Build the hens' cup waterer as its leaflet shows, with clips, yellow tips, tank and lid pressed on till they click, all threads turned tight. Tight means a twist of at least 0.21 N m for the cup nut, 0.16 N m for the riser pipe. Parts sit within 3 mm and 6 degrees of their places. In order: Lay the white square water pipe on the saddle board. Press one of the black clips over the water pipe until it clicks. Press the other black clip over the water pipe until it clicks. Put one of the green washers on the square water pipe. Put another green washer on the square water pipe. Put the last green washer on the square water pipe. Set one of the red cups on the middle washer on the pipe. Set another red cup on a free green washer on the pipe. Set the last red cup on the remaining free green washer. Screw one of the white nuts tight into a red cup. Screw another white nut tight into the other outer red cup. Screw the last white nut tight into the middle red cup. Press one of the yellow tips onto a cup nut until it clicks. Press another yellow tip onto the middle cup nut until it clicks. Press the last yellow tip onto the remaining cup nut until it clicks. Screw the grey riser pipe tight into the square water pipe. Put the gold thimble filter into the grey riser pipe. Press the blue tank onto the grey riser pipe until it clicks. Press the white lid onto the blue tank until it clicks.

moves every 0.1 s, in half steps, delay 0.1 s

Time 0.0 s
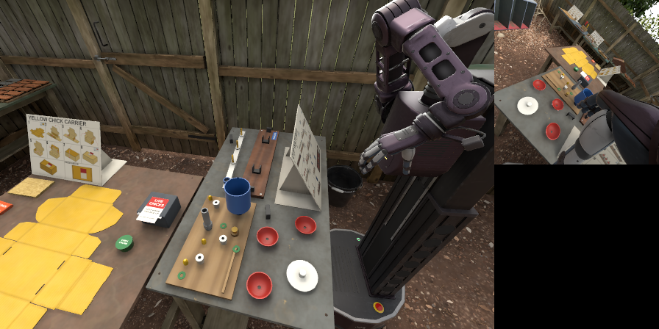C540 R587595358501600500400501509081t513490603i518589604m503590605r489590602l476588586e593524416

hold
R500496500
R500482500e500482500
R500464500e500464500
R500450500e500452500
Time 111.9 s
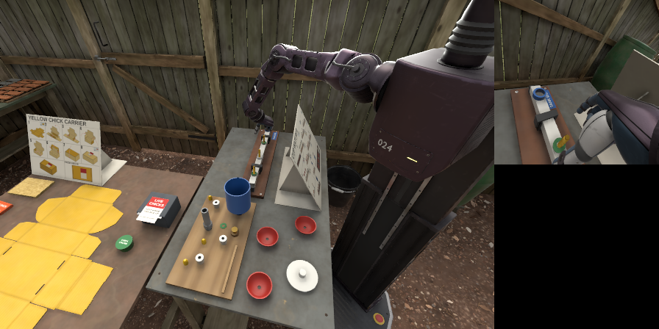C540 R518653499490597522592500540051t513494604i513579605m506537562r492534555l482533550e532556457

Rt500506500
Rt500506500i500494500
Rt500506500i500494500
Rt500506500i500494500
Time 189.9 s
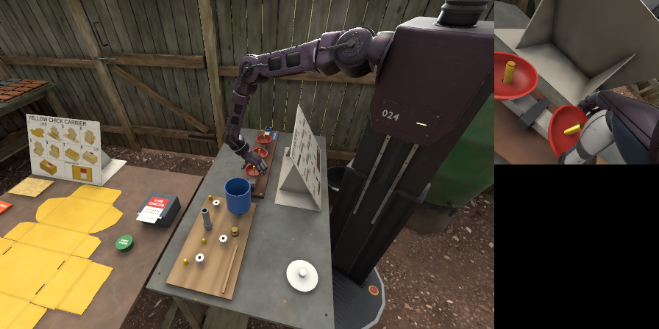C540 R505666438496600501598504480081t513485601i517587604m503587605r490585603l477581589e507560443

Rt501500501i500505498
Rt501503502i500501500l500503498
Rr500501500l500503498
Rt499502500
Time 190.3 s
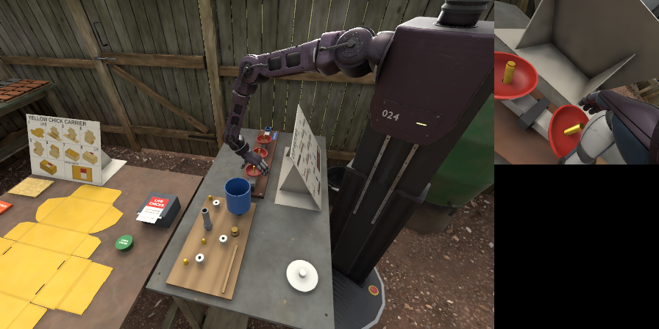C540 R505666438496600501598504480081t514484601i517595601m503595602r490594599l477590584e507560443

R501492498
R501478498t499500500
R501462498
R501450498
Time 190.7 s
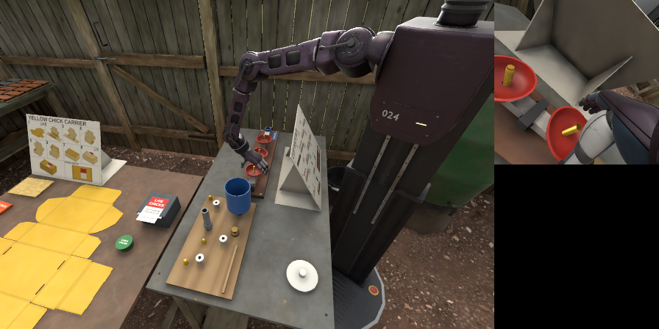C540 R505663438496600501598504480081t513485601i517594602m503595602r490595599l477592583e507558443

R502450497
R502458497
R501472498
R501486498
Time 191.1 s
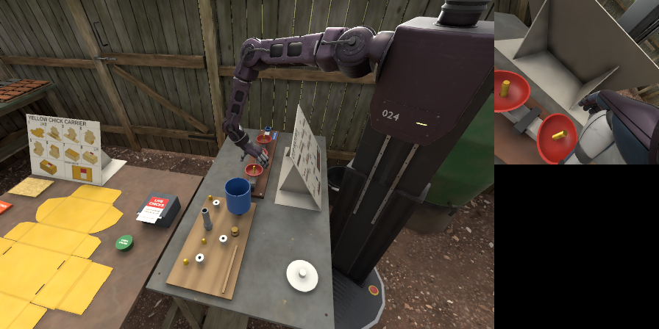C540 R505654438496600501598504480081t513484601i517594602m503595602r490595599l477592583e509550448

hold
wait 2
Ri500499500l500501499
Rt500501501i501498501m501499501r500493502l500499501
Rt500503502i502497502m501498502r500466499l501482507
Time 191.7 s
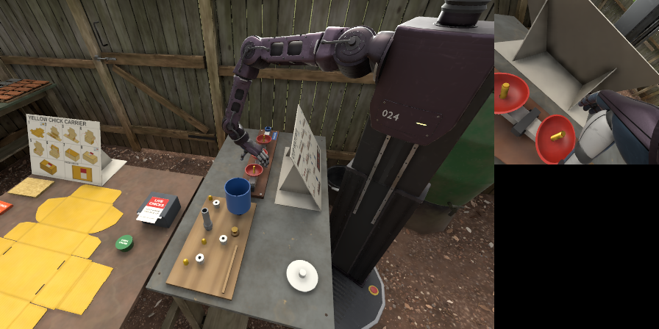C540 R505653438496600501598504480081t513485601i517594602m503595602r490595600l477592583e509549449

Rt500504502i502496502m502496502r501443478l504454501
Rt500504502m501496502r501451460l505444478
Ri501498501m501497501r502474459l505461463
Rr501494476l501486469
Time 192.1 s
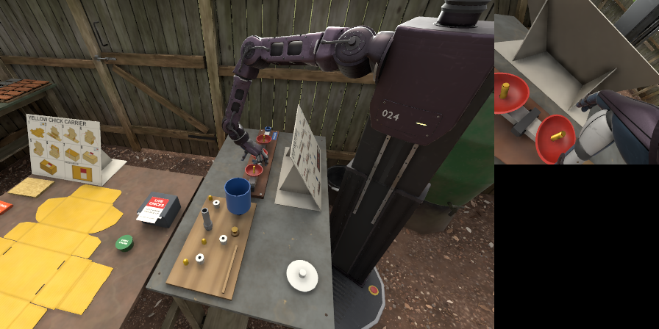C540 R505653438496600501598504480081t513488603i519590604m505591605r491536571l481538575e509549449

Rl500500486
Rr500500498l500500496
R501486498500504500500t500512501i500488501m500488500r500500499l501500497
R500462497500510500500t500516501l501500497
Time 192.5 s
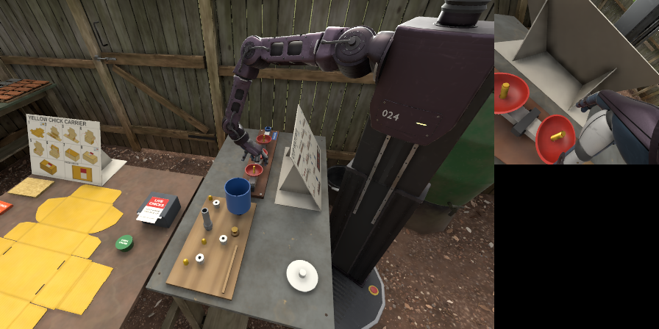C540 R506653438496600501598504480081t513490603i520589604m505589605r492534556l482532553e509549449

R493436482502520501500t500515501i500488500m500488500
R485414463500532503500t500512500i500489500m500488500
R470416437500542503500t500507500i500488500m500488500
R455440407500548503500t500506500i500495500m500490500
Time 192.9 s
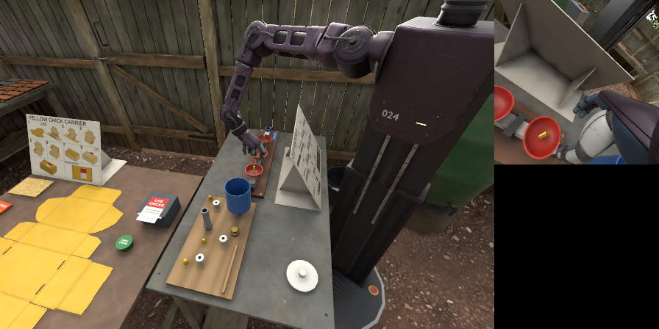C540 R503639433495600502593506463051t513508605i520572605m505572605r492533556l482533550e512540454

R444472386500548500500t500505500i500495500m500495500
R441496376500548500500t500503500i500499500m500499500
R441506374500544503500t500508499i500495499m500498499r500500498l500500499
R446508373502540504500t500501500i500499500m500498500r500500499l500500499
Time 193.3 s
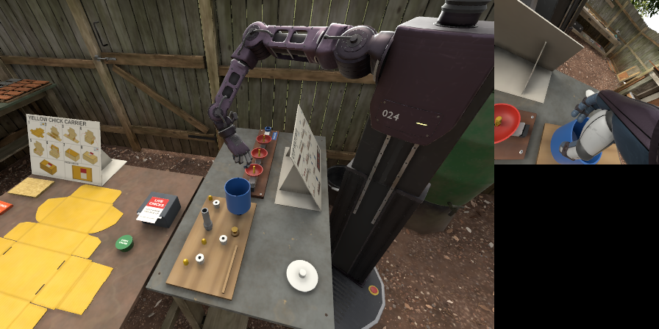C540 R492635410495600505575507434040t513513605i520566605m505566605r492533556l482533550e510541452

R453504371502538504500t500507499i500496499m500495499
R460500368503540502500t500497500i500501500m500500501r500500501l500500501
R466506370503544502500e469534438
R474522374503550502500i500502501
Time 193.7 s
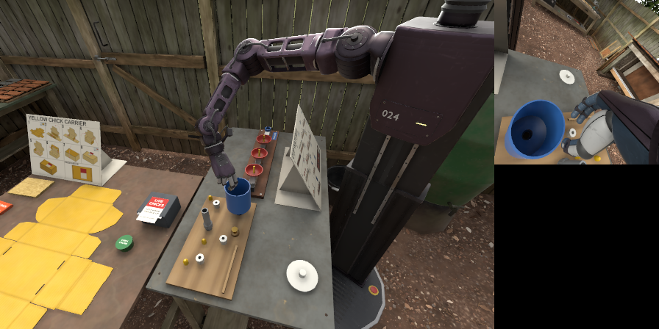C540 R482635384496600508554509416034t513517604i520563605m505563605r492533555l482533550e504550441

R479546390504554505500m500501500
R486570416502554504500
R491590443503556502500
R497602465503556502500
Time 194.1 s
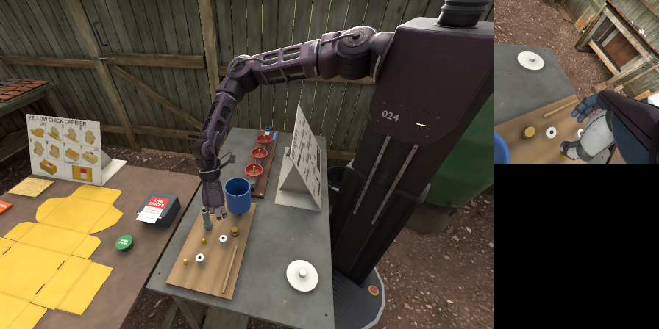C540 R478646364499599512519512403038t513514604i520565606m505564605r492533555l482533550e499558427

R499602479502550504500
R500594490500542503500
R501574498502530501500
R503554502502518501500
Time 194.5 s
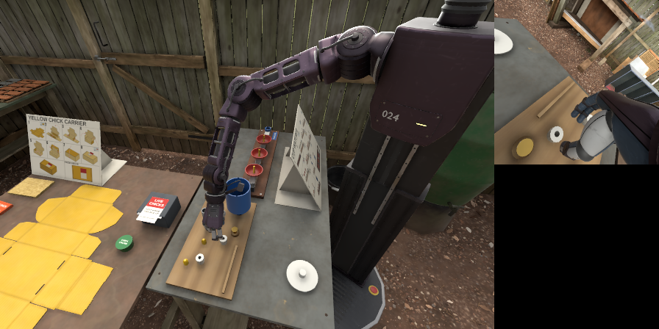C540 R477666359503599513486513402038t513514604i520565606m505564605r492533555l482533550e500569416

R502532504
R503514502500502503500
hold
hold
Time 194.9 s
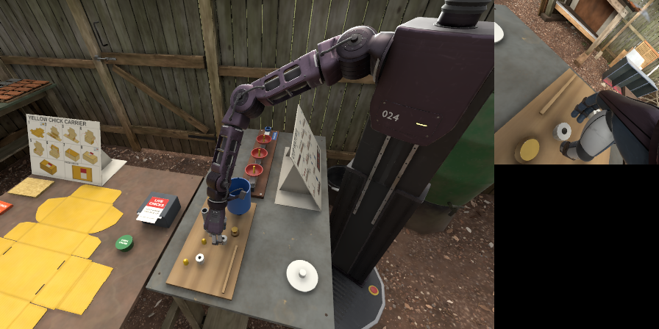C540 R477672360503599514480514403038t513514604i520565606m505564605r492533555l482533550e502574413

hold
hold
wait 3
R503518500
R503536500
